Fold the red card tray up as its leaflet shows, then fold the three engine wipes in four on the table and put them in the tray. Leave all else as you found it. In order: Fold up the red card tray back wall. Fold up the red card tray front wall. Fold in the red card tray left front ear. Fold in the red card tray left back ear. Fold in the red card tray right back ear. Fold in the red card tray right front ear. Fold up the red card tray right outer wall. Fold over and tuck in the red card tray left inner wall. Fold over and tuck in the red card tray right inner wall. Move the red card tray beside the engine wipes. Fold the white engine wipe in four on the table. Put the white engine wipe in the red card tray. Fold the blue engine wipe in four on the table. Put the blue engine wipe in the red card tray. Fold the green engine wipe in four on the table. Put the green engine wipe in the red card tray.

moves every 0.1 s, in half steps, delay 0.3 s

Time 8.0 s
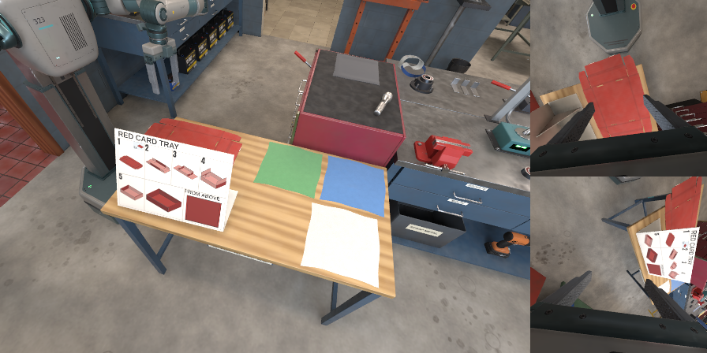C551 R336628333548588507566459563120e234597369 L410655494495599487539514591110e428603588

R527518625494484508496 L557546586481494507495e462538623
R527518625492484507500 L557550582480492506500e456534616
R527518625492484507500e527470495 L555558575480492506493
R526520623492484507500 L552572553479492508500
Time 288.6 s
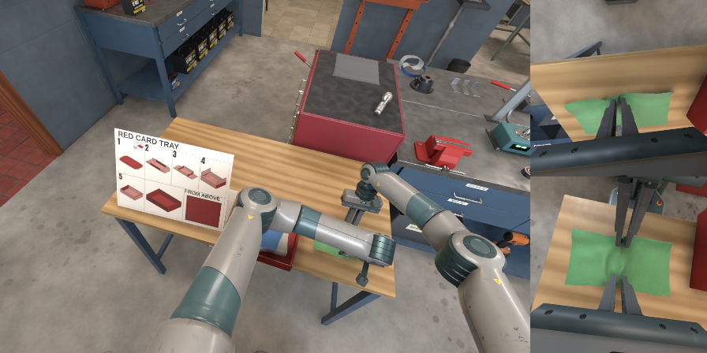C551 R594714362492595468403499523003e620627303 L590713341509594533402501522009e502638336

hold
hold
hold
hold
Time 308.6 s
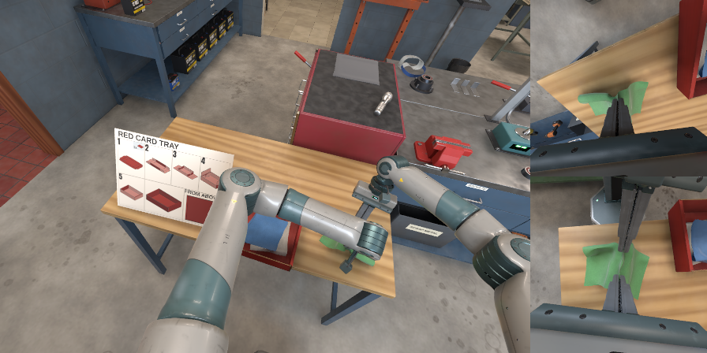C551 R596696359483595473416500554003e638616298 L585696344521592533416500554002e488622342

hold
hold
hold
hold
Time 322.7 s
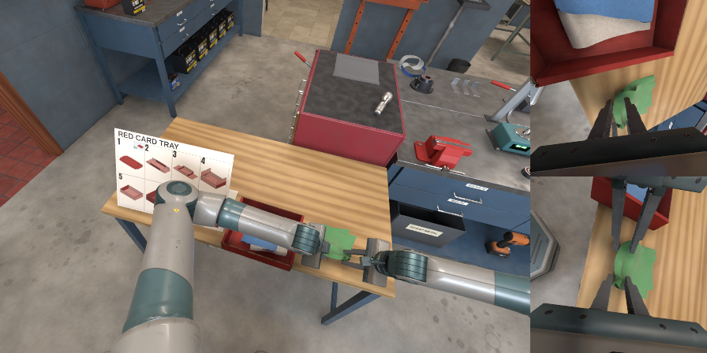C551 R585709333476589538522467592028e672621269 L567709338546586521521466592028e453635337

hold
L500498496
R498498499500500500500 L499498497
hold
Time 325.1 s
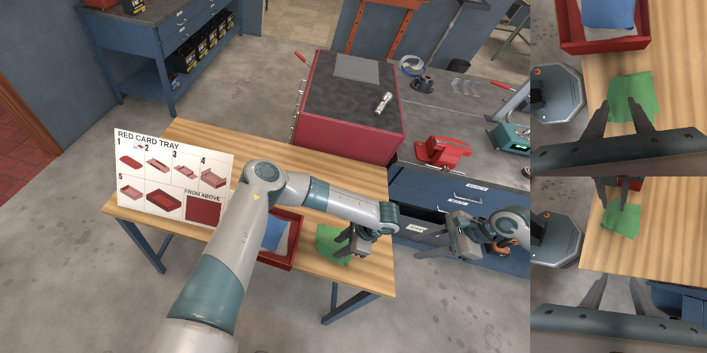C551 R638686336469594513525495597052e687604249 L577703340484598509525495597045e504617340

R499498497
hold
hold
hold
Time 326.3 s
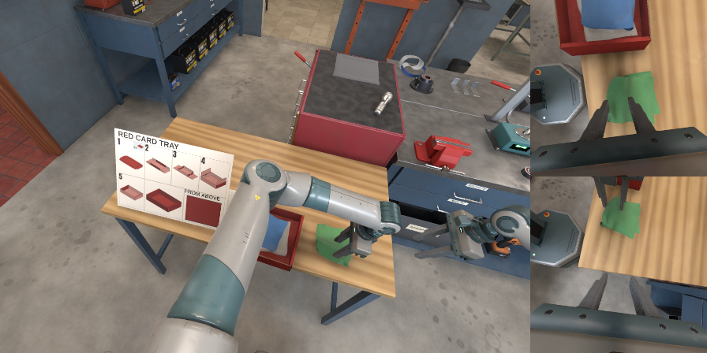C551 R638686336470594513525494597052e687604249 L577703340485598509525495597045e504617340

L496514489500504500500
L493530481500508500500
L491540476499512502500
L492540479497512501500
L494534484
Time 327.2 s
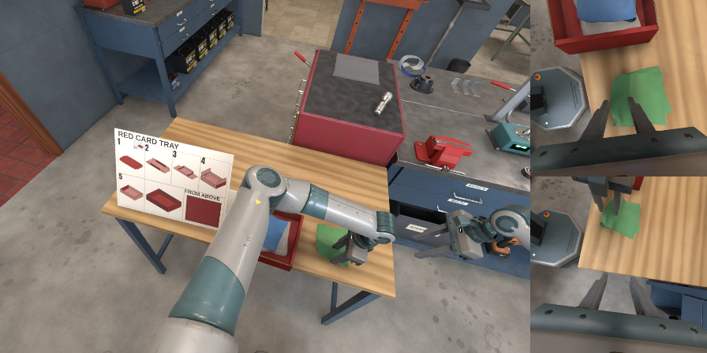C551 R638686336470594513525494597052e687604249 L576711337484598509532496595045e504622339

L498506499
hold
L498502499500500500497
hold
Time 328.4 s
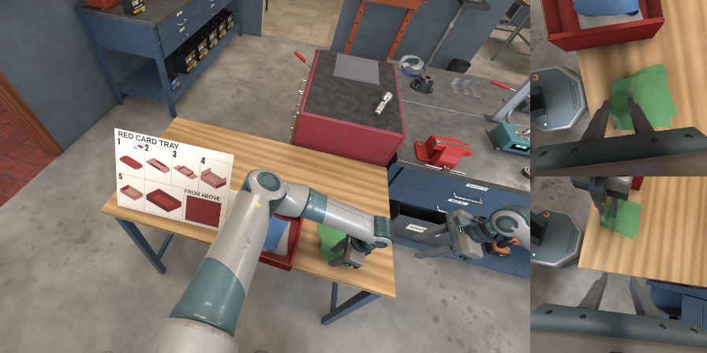C551 R638686336470594513525494597052e687604249 L576714336485598510532496595043e505624338

L498502499
hold
L498502499497500501494
hold
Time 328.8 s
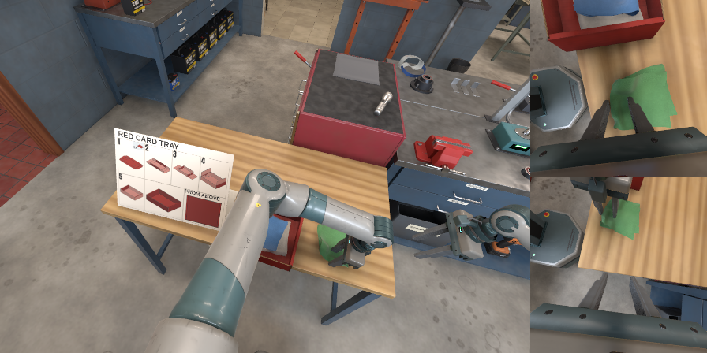C551 R638686336470594513525494597052e687604249 L576714336485598510532495595038e504624338

hold
L496504498500500500500
L496504500500500500494
hold
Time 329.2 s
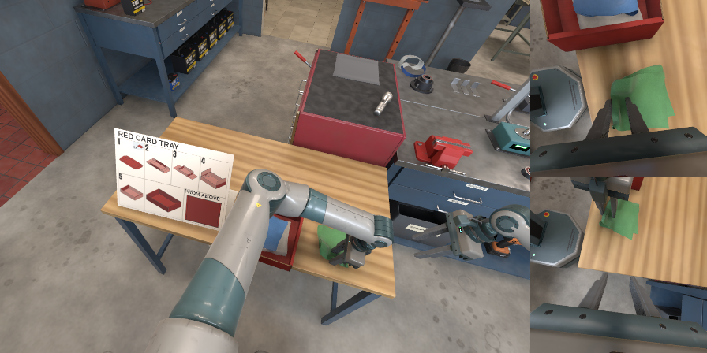C551 R638686336470594513525494597052e687604249 L576714336485598509532496595032e505624338

hold
hold
L496502498500500500493
hold
hold
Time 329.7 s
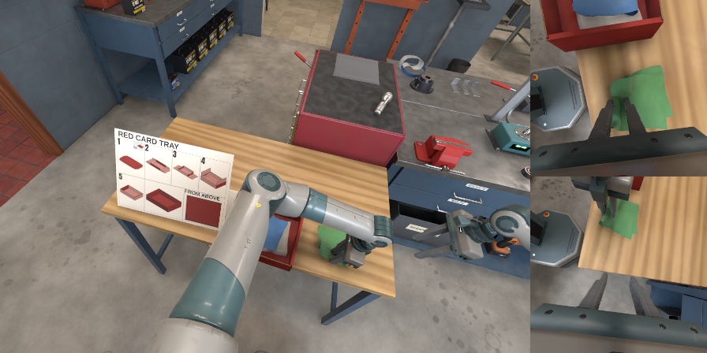C551 R638686336470594513525494597052e687604249 L576714337485598510532496595026e505624338

L496504498
L496504498499500502494
hold
L496504498499500502495
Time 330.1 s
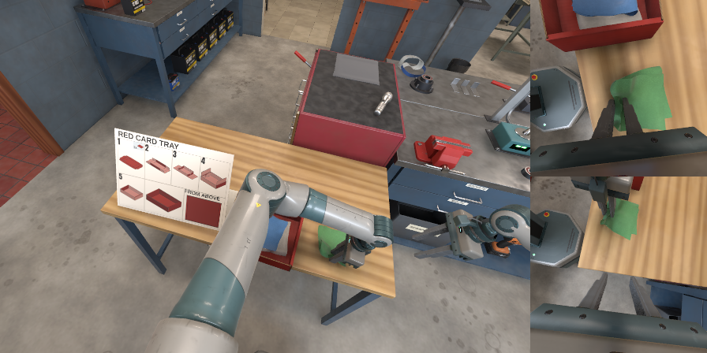C551 R638686336470594513525494597052e687604249 L576714337485598510532495595019e504624338

hold
L496504498498500499494
L496504498498500499494
hold
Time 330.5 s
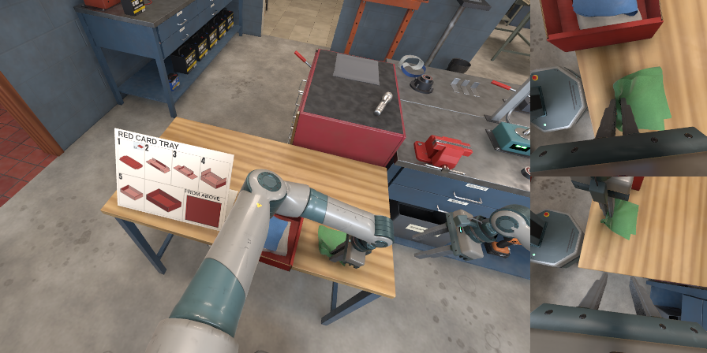C551 R638686336470594513525494597052e687604249 L576714337485598510532496595011e505624338

hold
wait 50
L496488503
L498470508
L499440522503498499500e498460508
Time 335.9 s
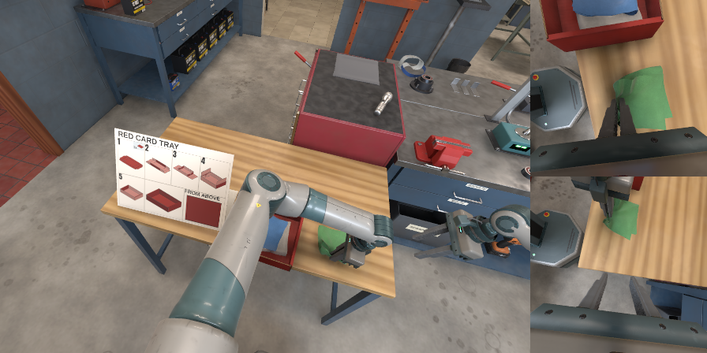C551 R638686336470594513525494597052e687604249 L576714337485598509532496595006e505624338

R496496498e497494507 L499418535505498498500e498446510
L498406547507498499500e493440510
L494406559507498499500e487442509
L488412567e485446508
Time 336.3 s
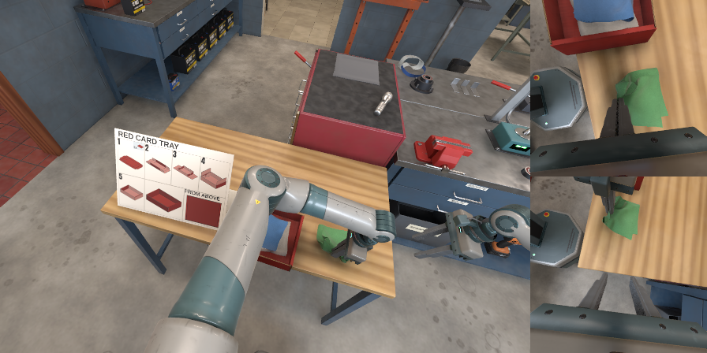C551 R638686336470594513525494597052e687604249 L576706340485598510532495595002e504618340

L480420575505498498500
R498498499 L473426580
L466432581505498498500
L456440583
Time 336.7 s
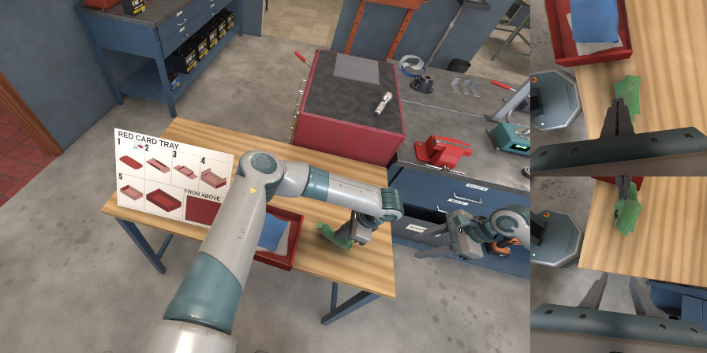C551 R638686336470594513525494597052e687603249 L575691351486598513531492595002e501608341

L448448582504498500500
L438458581504498500500
L430464578505498498500e444478507
L420474575e439486507
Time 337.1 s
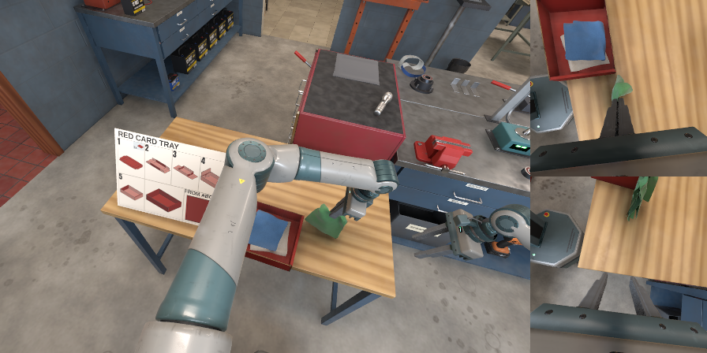C551 R638686336470594513525494597052e687603249 L569681365486598515529489595002e494602343

L413484567e436488505
L406494560502500501500
L402500553
L398506543
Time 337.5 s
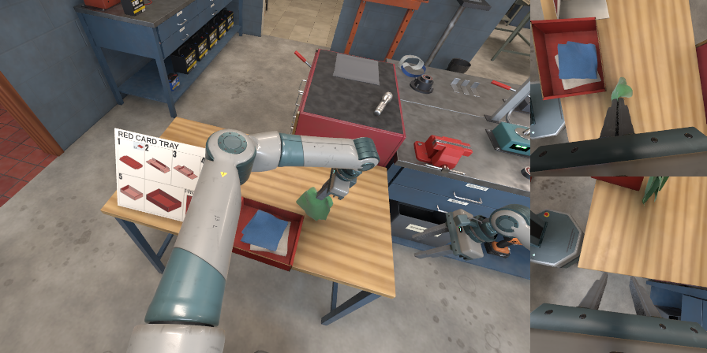C551 R638686336470594513525494597052e687603249 L556676379487598517529487595002e483599344

L395512530
L395518512
L401522493
L431518487
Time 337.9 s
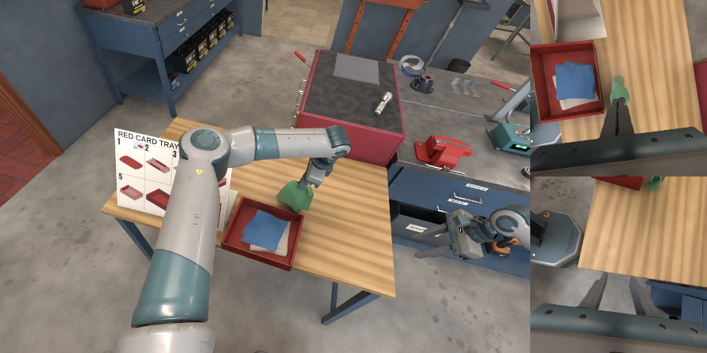C551 R638686336470594513525494597052e687603249 L539677387487598518529487595002e469600344

hold
hold
L499498497
hold
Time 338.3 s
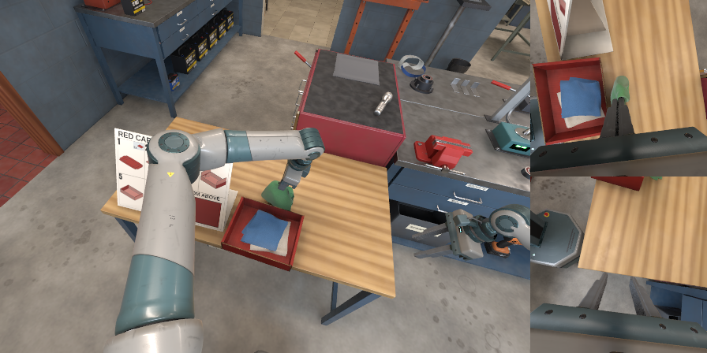C551 R637686336470594513525494597052e687603249 L526680386487598518529486595002e457601343

hold
hold
hold
hold
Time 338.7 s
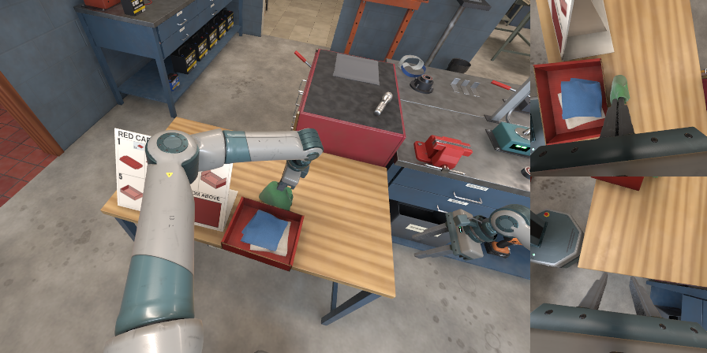C551 R638686336470594513525494597052e687603249 L526680386487597518529487595002e457601343

hold
hold
hold
hold
L505460504502492496500e511476501
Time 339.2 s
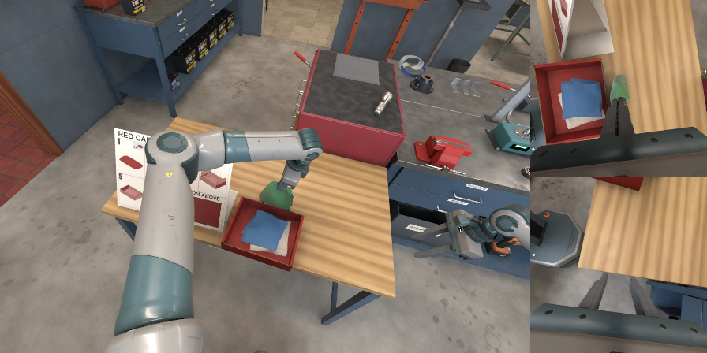C551 R638686336470594513525494597052e687603249 L526680386487598518529487595002e457601343

Re497502507 L513424510501484494500
L525394512502476492500
L534390507502472490500
L547402498502466490500
L557414491503462488500
L567424485501458487500
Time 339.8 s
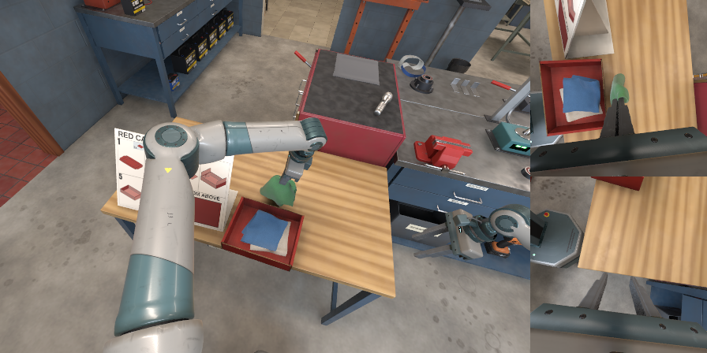C551 R638686336470594514525494597052e687603249 L529668388488598517519485597002e459593343

L571432480501458487500
L572442474501458487500
L572456470501458487500
L571470467501458487500
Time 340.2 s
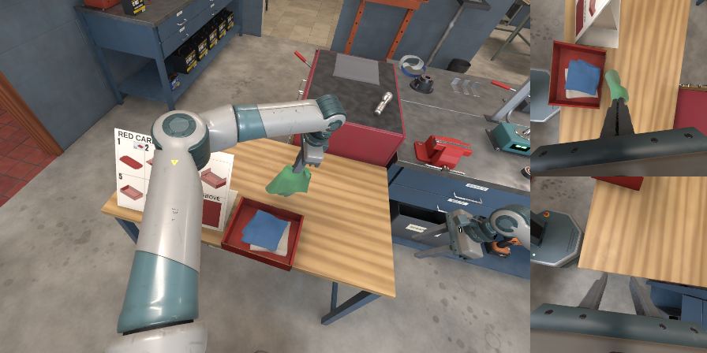C551 R638686336470594513525494597052e687603249 L539653387491598516495484599002e467587343

L572480465501458487500
L571488463501458487500
L570490460500458487500e550498497
L571492458500458487500e551496495
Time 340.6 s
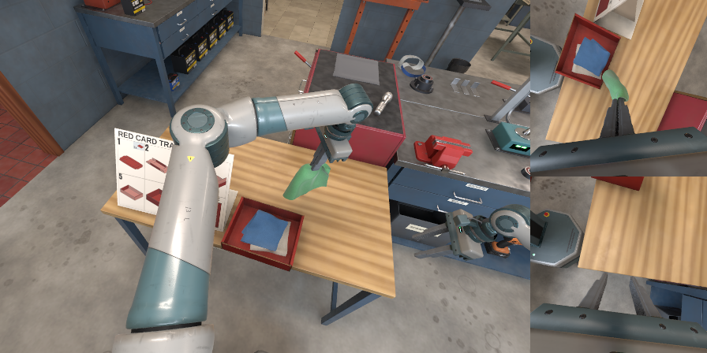C551 R638686336470594513525494597052e687603249 L552646382494599515470484594002e477584343

L569490457500458487500e549494494
L563494450500458487500
L557496440499458488500
L547500429499458488500
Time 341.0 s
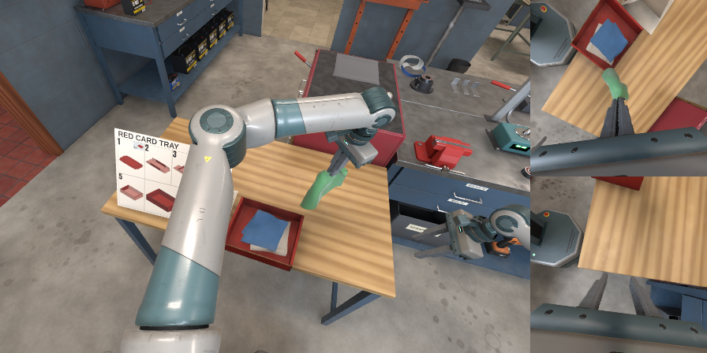C551 R638686336470594513525494597052e687603249 L565645376498599514446487583002e485583342

L542502420499458488500
L537504416499456488500
L535506412498456490500
L529510405497456492500e527498495
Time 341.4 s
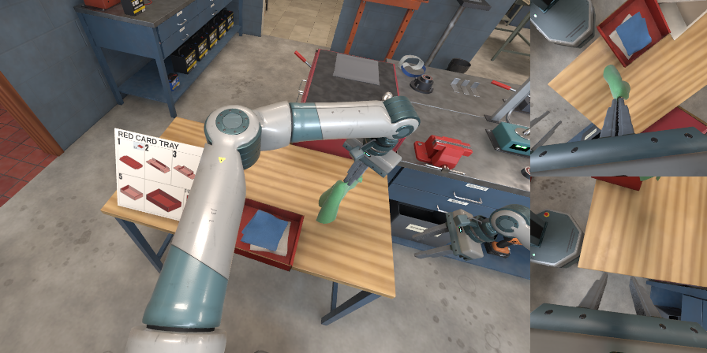C551 R638686336470594513525494597052e687603249 L575644365501599514426491567002e490583341

L521516399497458492500
L509524396497458492500
L499528398497462492500
L495522427498474495500
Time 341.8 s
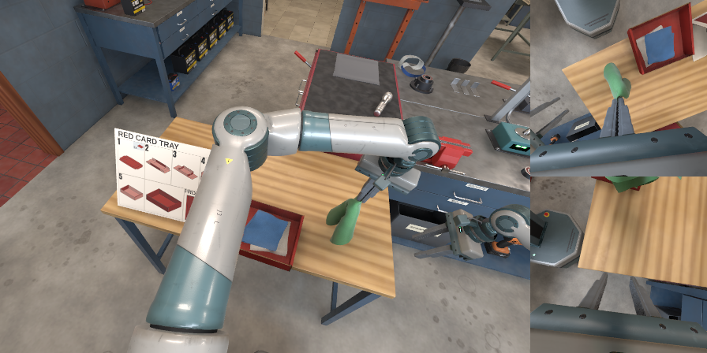C551 R638686336470594513525494597052e687603249 L581646350503599514411496545002e494582341

hold
hold
L497500496
hold
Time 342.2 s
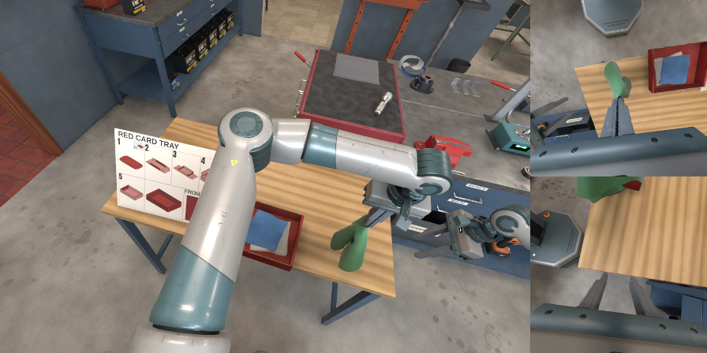C551 R638686336470594513525494597052e687603249 L582650335504599514404500527002e495584341

hold
hold
hold
hold
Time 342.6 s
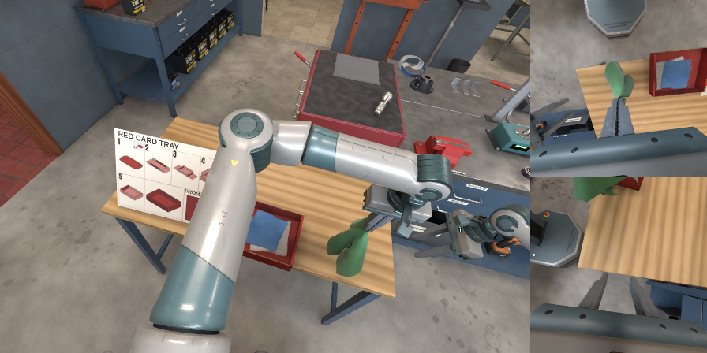C551 R638686336470594513525494597052e687603249 L582651334504599514403500526002e495584341

hold
hold
L496498498500498500500
hold
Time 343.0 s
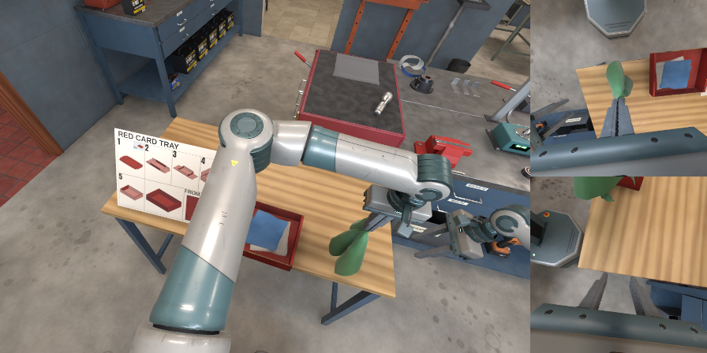C551 R638686336470594513525494597052e687603249 L582651334504599514403500526002e495584341

hold
hold
hold
hold
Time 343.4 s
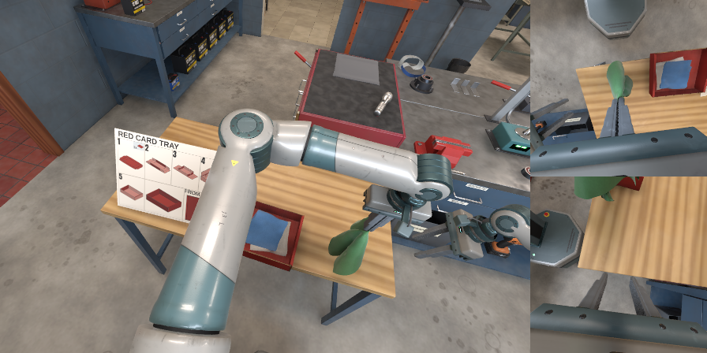C551 R638686336470594513525494597052e687603249 L581651334504599514403500525002e495584341

hold
hold
hold
hold
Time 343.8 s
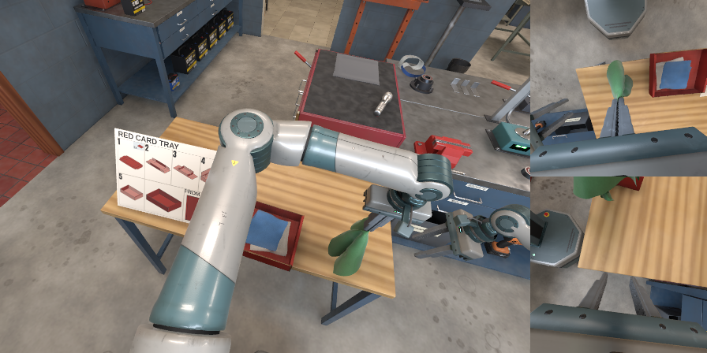C551 R638686336470594513525494597052e687603249 L581651334504599514403500525002e495584341

hold
hold
hold
hold
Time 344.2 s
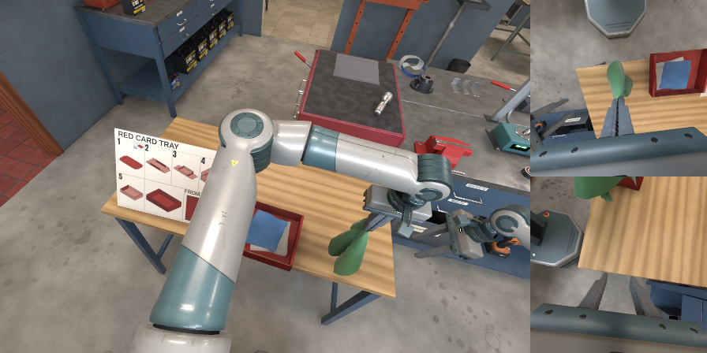C551 R638686336470594513525494597052e687603249 L581651334504599514403500525002e495584341

L499526502
L501556507
L503578521e508548506
L507580541503500499500e506546505
L513574561505500498500
L518568575508500497500
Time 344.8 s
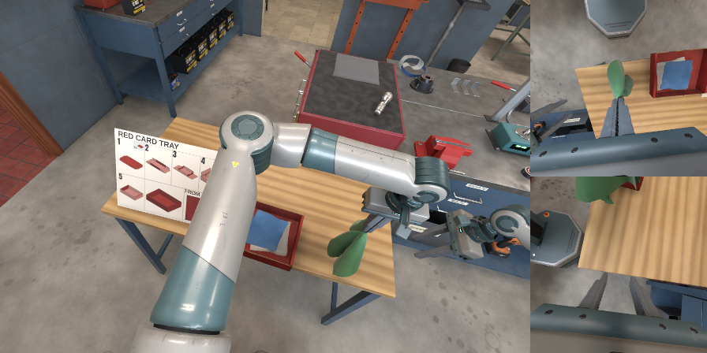C551 R638686336470594514525494597052e687603249 L582656335504599514403500525002e496589341

L521560587
L522558594508500497500
L524558600
L524560600508500497500
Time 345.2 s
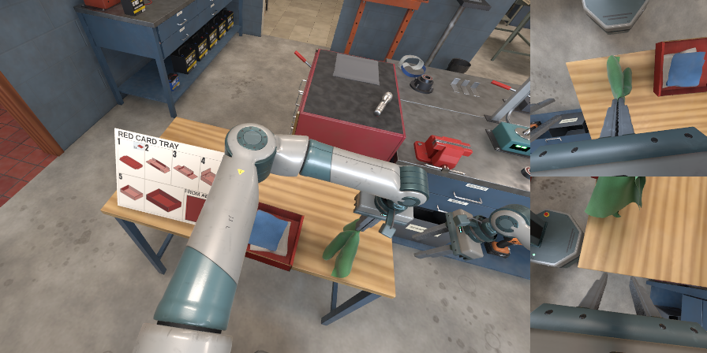C551 R638686336470594513525494597052e687603249 L585669346504599516403500525002e498596342

L524562600511500496500e535542492
L521560592511500496500
L514542564510502498500
hold
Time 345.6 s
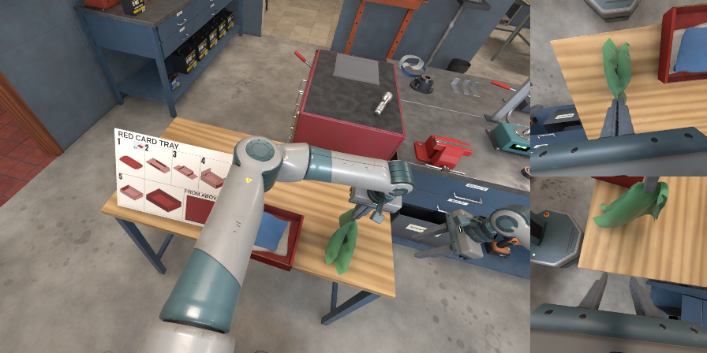C551 R638686336470594513525494597052e687603249 L589680363505598519403500525002e502604341

hold
hold
hold
L498498499501500498500
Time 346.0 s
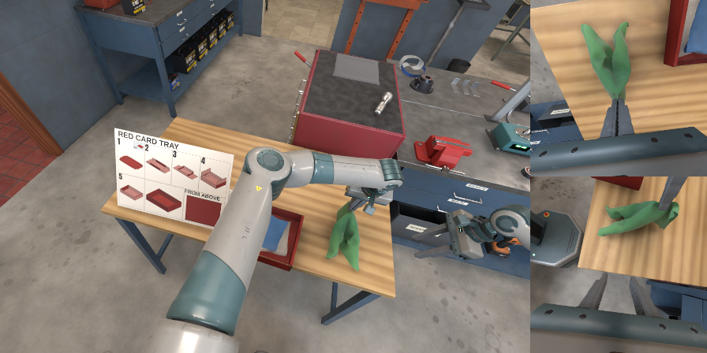C551 R638686336470594513525494597052e687603249 L592687373506597523403500526002e505607340

hold
hold
hold
hold
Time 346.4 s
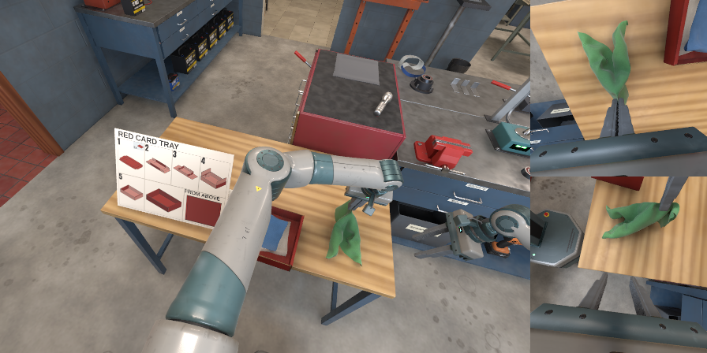C551 R638686336470594513525494597052e687603249 L592687373506597523403500526002e505607340

hold
L506522529503500499500
L513548557508500497500
L517570577510498498500
L518572579512498497500
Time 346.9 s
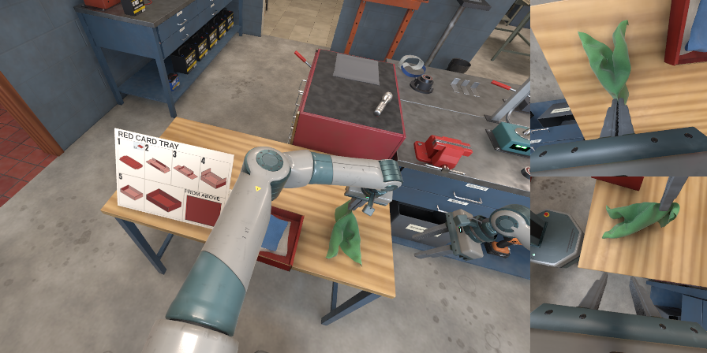C551 R638686336470594513525494597052e687603249 L592688374507597524403500526002e505608340

L517568572512500497500
L513562561513500495500
L507554545
L503544530507500499520e537532478
